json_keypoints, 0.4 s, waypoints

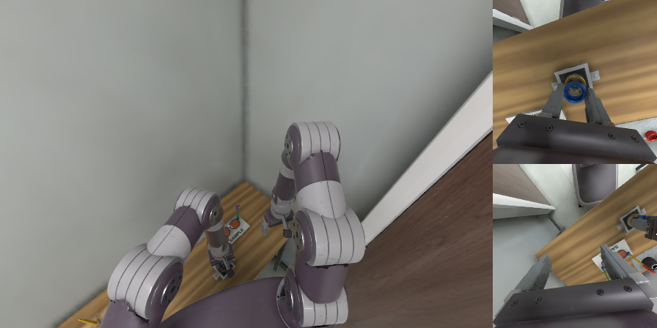R 322 -260 233, 0 0 -100, 0 100 0, 94. L 321 -26 68, 0 0 -100, 0 100 0, 41. Base. Camera 20 -29 949, 68 -23 -70, -33 -95 0
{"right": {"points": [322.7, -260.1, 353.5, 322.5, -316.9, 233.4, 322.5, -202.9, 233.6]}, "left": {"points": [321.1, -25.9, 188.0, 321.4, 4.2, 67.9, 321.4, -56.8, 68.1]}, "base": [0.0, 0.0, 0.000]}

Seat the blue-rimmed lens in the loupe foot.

{"right": {"points": [322.5, -259.8, 353.5, 322.4, -316.7, 233.5, 322.4, -202.7, 233.6]}, "left": {"points": [321.4, -24.9, 176.0, 321.8, 2.2, 55.9, 321.8, -52.8, 56.1]}, "base": [0.0, 0.1, 0.000]}
